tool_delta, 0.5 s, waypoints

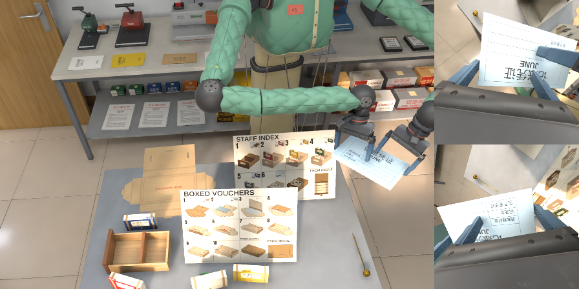R 430 1040 954, -4 95 -30, -72 18 67, 110. L 557 1037 902, -39 91 -12, -64 -17 75, 110. Base. Camera 1372, -4 72 70, 100 5 0

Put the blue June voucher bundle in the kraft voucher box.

R500496498502500501500 L501504502498500501500 B497478503
